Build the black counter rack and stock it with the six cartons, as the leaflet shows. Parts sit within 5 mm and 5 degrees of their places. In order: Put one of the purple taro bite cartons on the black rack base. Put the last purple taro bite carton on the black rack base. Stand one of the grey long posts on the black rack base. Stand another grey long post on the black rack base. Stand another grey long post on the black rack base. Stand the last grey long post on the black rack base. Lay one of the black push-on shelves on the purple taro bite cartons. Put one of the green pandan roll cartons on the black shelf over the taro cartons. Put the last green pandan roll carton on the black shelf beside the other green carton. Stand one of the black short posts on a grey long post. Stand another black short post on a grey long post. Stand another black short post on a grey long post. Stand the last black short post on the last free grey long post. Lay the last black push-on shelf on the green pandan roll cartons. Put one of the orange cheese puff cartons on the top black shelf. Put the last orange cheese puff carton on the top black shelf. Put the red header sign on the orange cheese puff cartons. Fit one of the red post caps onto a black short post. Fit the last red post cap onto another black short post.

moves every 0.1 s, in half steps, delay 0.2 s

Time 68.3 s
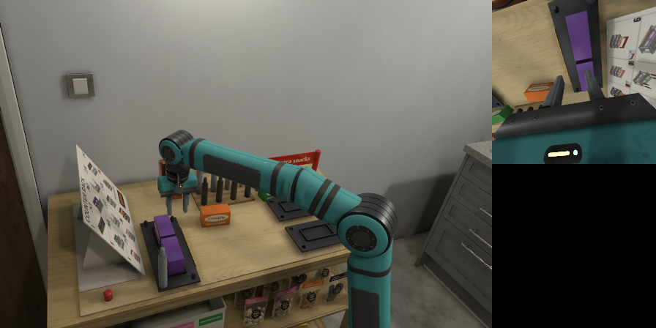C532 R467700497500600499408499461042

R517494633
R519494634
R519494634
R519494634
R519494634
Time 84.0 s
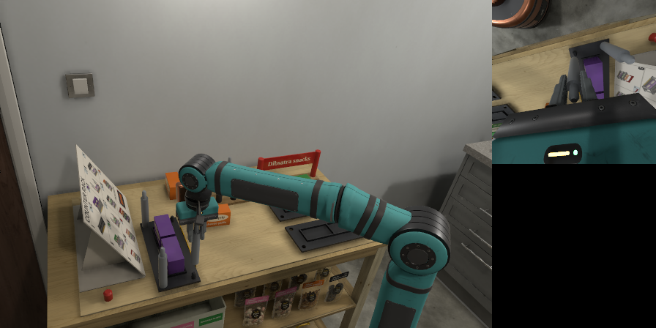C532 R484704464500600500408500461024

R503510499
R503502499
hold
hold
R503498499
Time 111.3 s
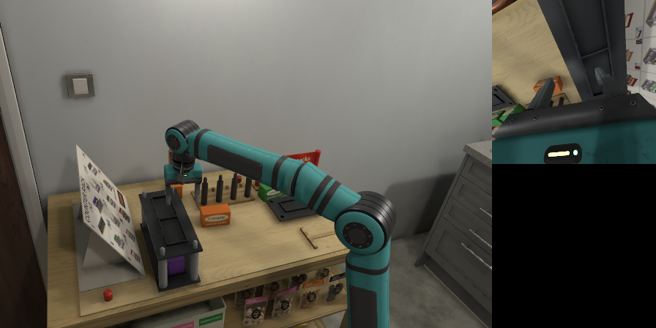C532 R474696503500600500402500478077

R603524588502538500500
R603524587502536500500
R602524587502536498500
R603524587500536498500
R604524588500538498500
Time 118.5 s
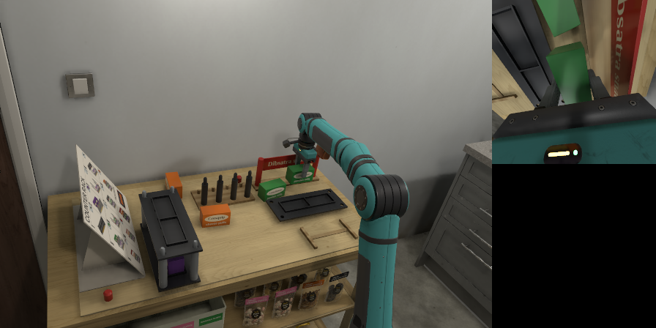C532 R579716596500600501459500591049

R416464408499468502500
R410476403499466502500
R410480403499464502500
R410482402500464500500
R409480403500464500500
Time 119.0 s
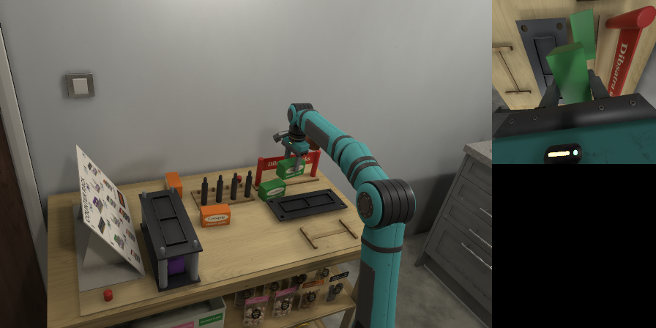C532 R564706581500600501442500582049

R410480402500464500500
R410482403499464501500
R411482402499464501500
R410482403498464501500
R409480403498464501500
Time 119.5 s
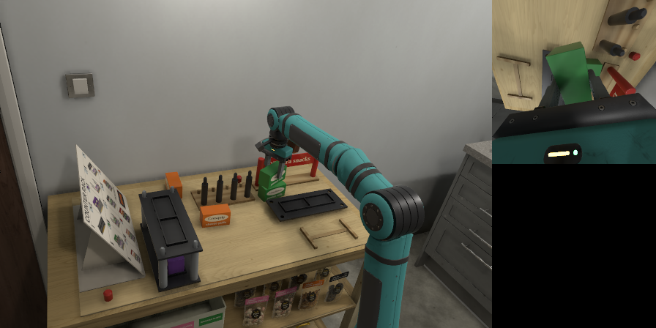C532 R544702560500600501422500563049

R411480403498464501500
R410482404500464500500
R411482403501464502500
R410482402501464502500
R411480403499464503500
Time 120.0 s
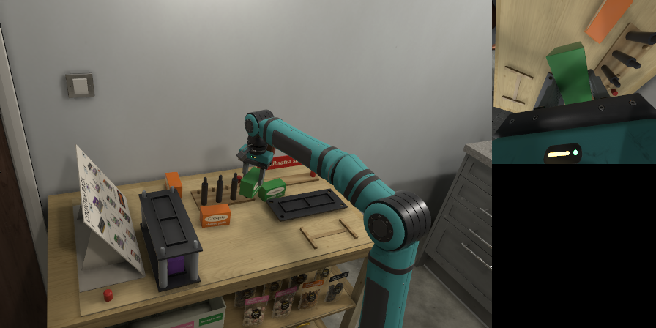C532 R522699537501600500407500537049

R409480402498464501500
R410480403498464500500
R410482403498464500500
R412482403498466502500
R412480403500464502500
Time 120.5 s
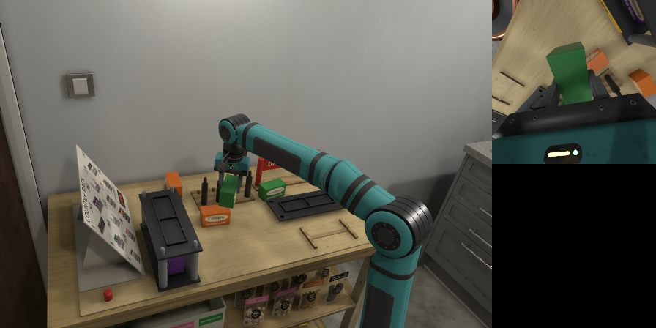C532 R502695516500600500401500511049

R411480402500464502500
R410480404500464500500
R410482404498466500500
R410482405498466502500
R417484411498466502500
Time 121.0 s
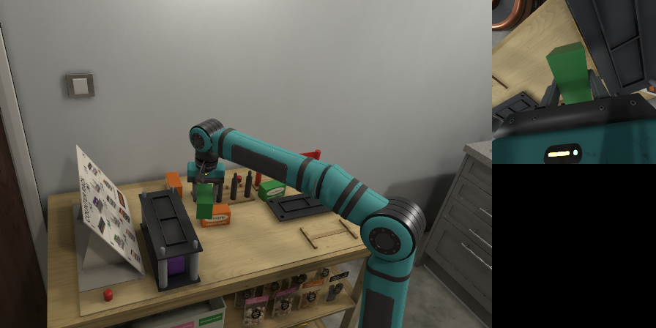C532 R483692495500600501401500484049

R425488418500470502500
R445500440499478502500
R463516459499486502500
R484520481
R495516491
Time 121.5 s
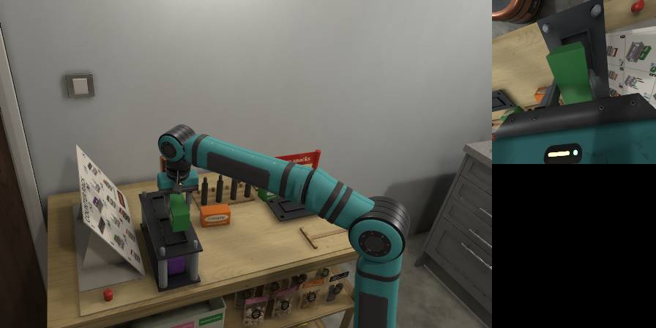C532 R467690479500600500407500464049

R501508498500498500500
R501502498
hold
hold
hold
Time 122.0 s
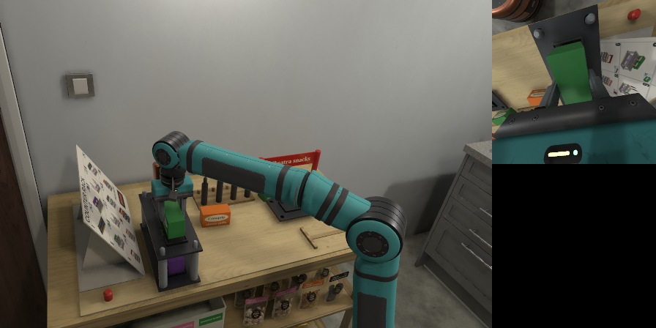C532 R465694477500600500408500460049

hold
hold
R504496500
hold
R506496501
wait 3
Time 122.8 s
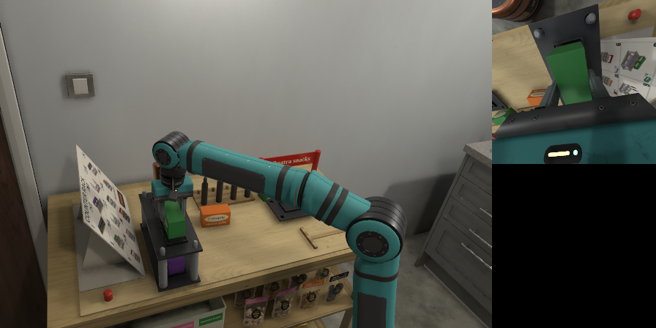C532 R465694477500600500408500460049

hold
R503500499
R503506499
R503510499
R503510499
R503510499
R503510499
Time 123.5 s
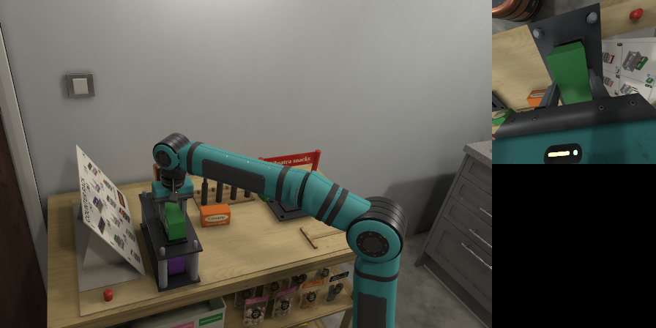C532 R465696477500600500408500460049

R503510499
R503510499
R503510499
hold
hold
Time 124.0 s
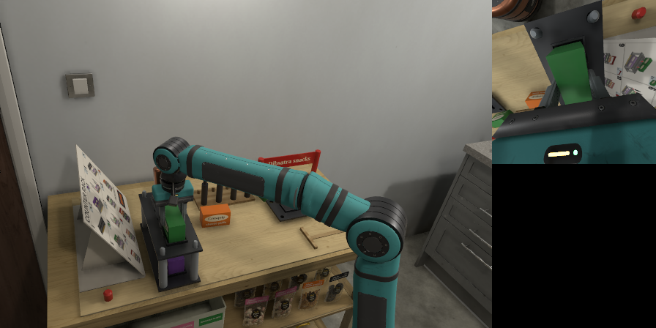C532 R465698477500600500408500460049

hold
R501494498500502500515
R501490498
R503470499
R503446499
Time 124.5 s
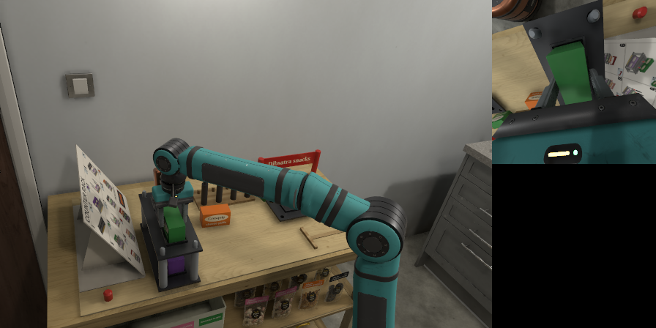C532 R465699477500600500408500461064

R506416502
R513404510500504500500
R536428539500514500500
R560466569500526500500
R576500590500534500500
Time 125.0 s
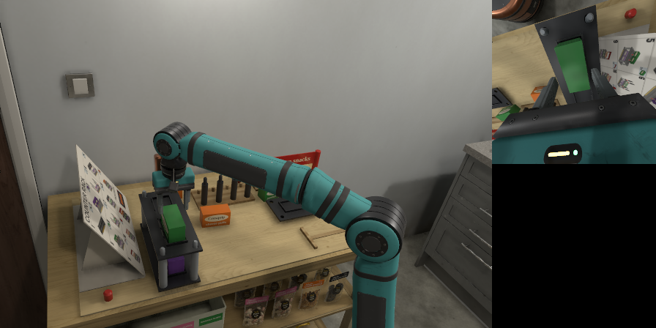C532 R467684479500600500407500463064

R583516596500538500503
R582522598500538500500
R583524598500538500500
R583524599502538498500
R584522599502538498500
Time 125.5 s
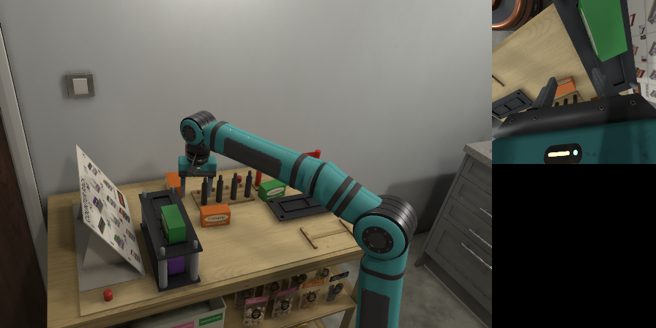C532 R482686498499600499401499487067

R586522600502538498500
R585524599502538500500
R583524600502538500500
R583522598502538500503
R584522600500538500500
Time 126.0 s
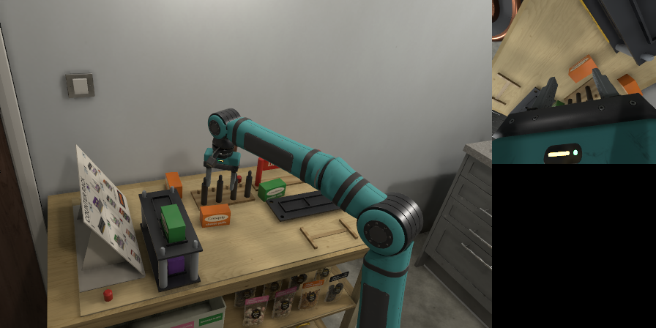C532 R501692522499600500402500519067

R584524599500538500500
R583524600502538499500
R584524599501538497500
R584522601501538497500
R585522600502538499503
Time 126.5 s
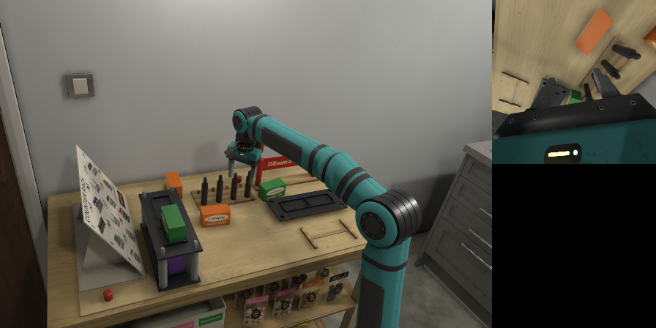C532 R519698544499600500411500546070

R584524599502538499500
R583524598502538499500
R582524598500538500500
R582528599500538500500
R579540594500536500500
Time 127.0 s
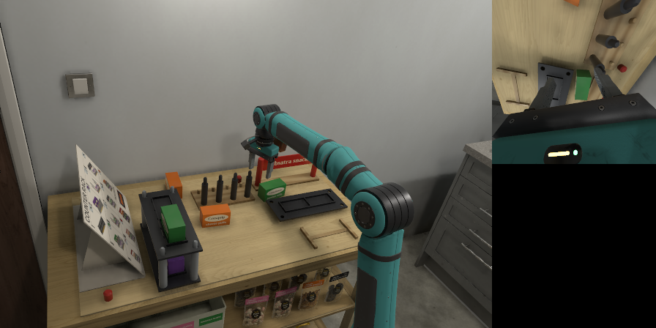C532 R537703565500600500428500569073

R571558582501532499500
R554574563501524498500
R538582543503516500500
R521572522
R511554509501504498500
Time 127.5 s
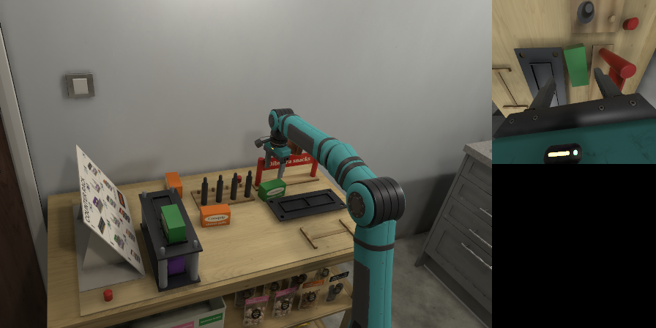C532 R550715581500600499444500583073

R503536502
R500522500
hold
hold
hold
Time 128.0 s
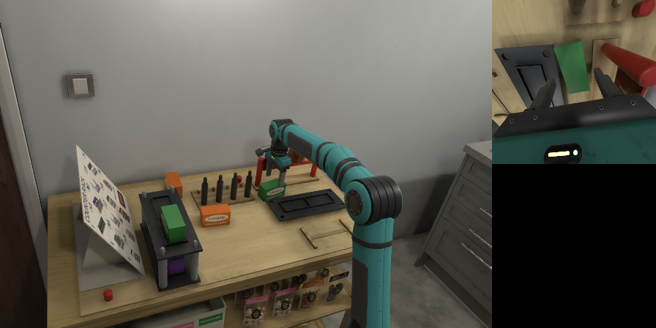C532 R552725584500600500446500584073

hold
hold
hold
hold
R499498497
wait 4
R501502498
R501506498
R501510498
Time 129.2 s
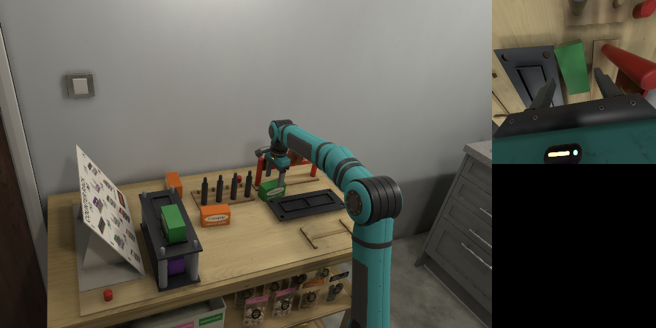C532 R551726584501600500446500584073

R501512498
R501512498
R501512498
R500512500
R498512499
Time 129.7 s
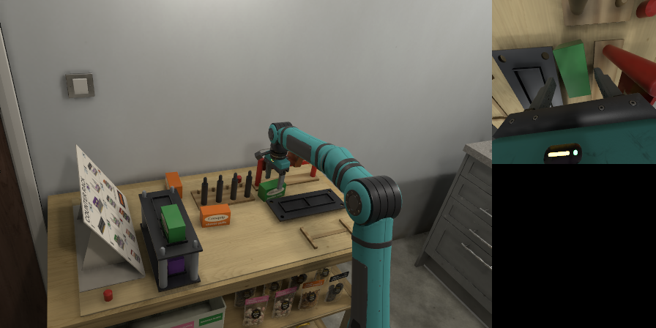C532 R551729583501600500446500584073

R499512497
R501512498
R501512498
R501512498
R501510498
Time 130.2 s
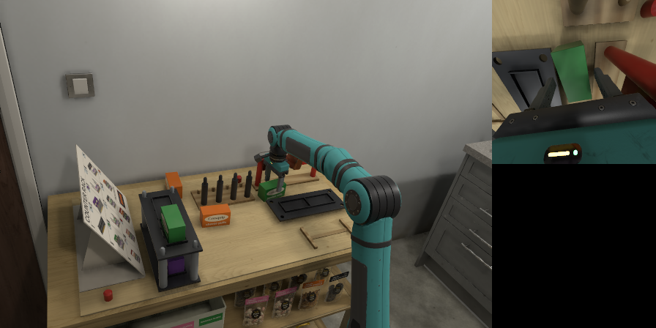C532 R551732584501600500446500584073

R501510498
R501512498
R501512498
R501512498
R501508498
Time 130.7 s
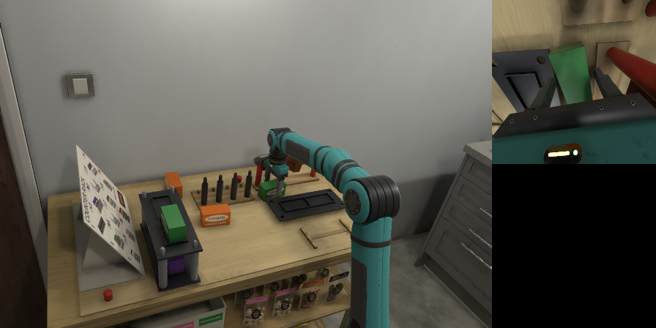C532 R551735583501600500446500584073

hold
hold
hold
R501498498502500501475
hold
hold
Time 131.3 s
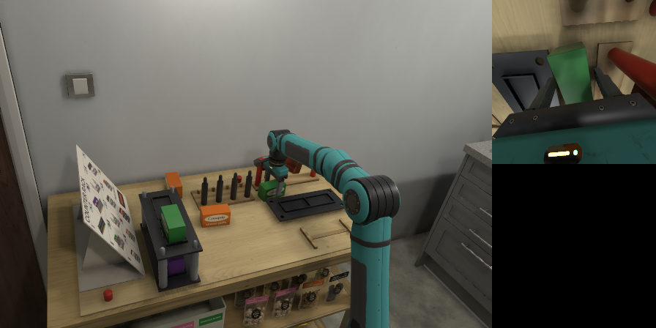C532 R551736583500600500446500584073

R501496498500500500497
hold
R501476498
R501450498500500500496
R501416498500500500509
R501390498
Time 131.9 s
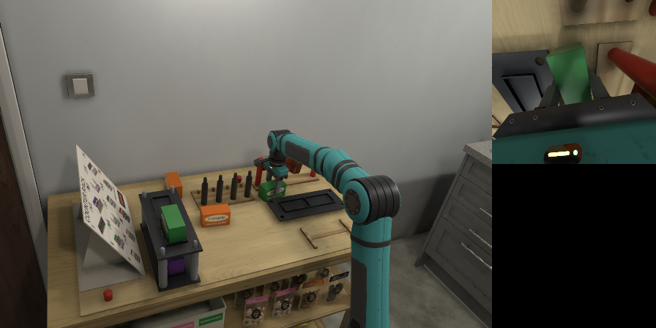C532 R551735584500600500446500584049

R501374498
R499368497
R491370492499496502500
R479374482499492502500
R459388464500482500500
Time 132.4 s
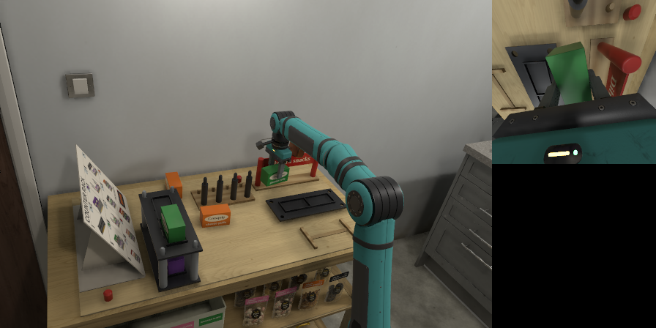C532 R551711583500600500446500584049

R439404447500474500500
R421432432500468500500
R410456423500462500500
R404478418500460500500
R401490416499458501500
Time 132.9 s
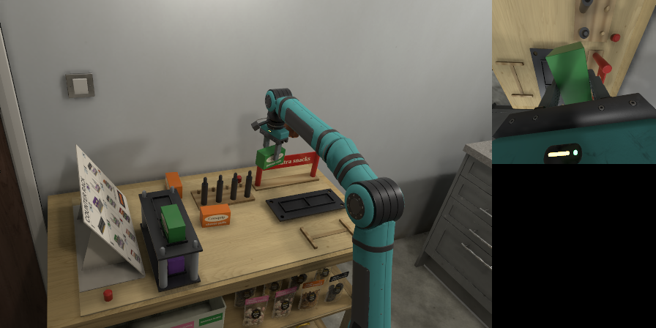C532 R541691576500600500435500576049

R400496415499458501500
R401498413498458501500
R402496413501458502500
R401496415501458502500
R401496417499458503500
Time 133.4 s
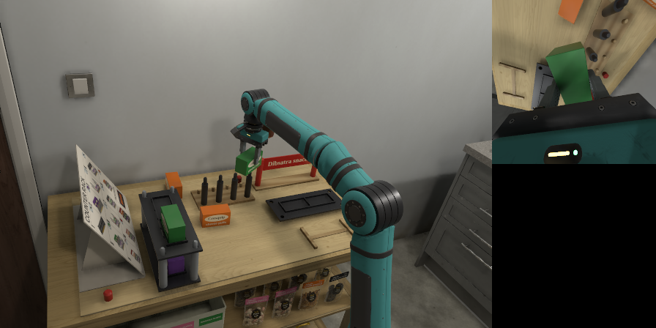C532 R518689556501600500413500550049

R400498416498458501500
R402498415498458501500
R401498415500458500500
R402498416500458502500
R400498416500458502500
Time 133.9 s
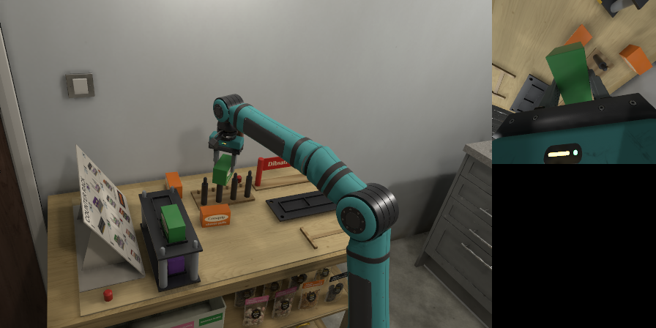C532 R496689538500600500402500520049

R403496416498458502500
R403496416498458500500
R402496416498458500500
R401498415500458502500
R407500421500462502500
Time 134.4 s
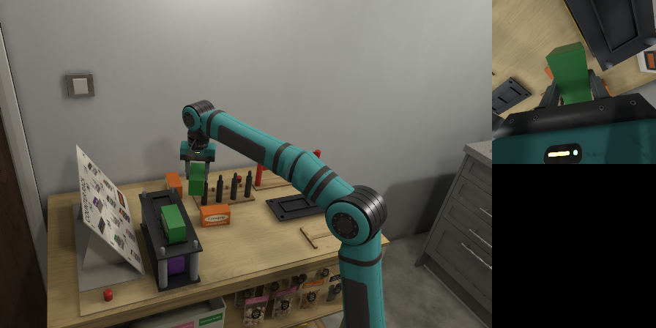C532 R474689520500600500401500488049

R417502429500466502500
R441510446499474502500
R462520464500482500500
R484520481
R495518491
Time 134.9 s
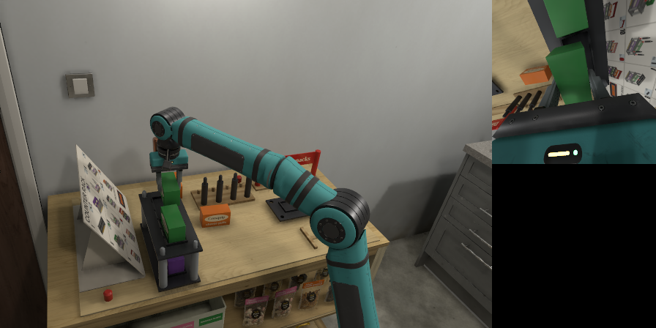C532 R456690506500600500407500464049

R501510498
R503502499499500502500
R503498499
R503496499
hold
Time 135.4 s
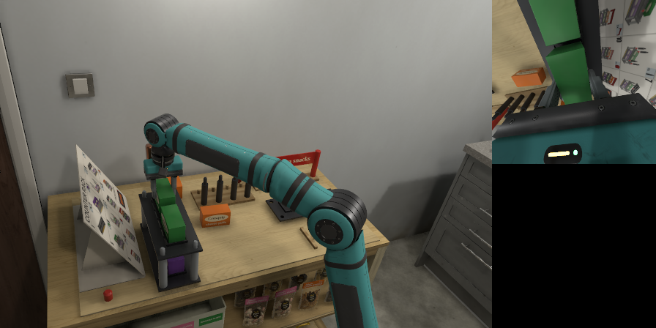C532 R454694503500600500408500460049

hold
hold
hold
R504496500
hold
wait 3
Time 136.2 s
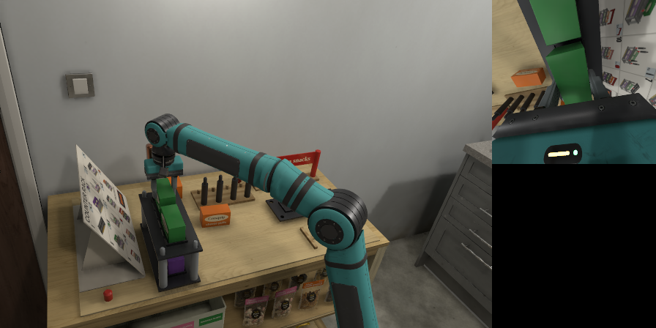C532 R454694504500600500408500461049

R503500499
R503504499
R503508499
R503510499
R503510499
R503510499
R503510499
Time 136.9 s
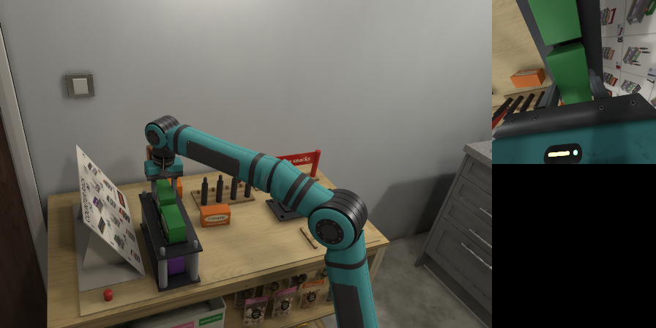C532 R454696504500600500408500460049

R503510499
R503508499
R503504499
hold
hold
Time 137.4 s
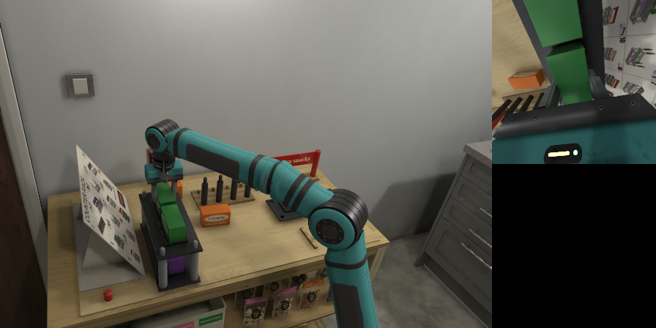C532 R454699504500600500408500460049

hold
R502496496500500500515
R502490496
R503470499
R503444499
R506416502
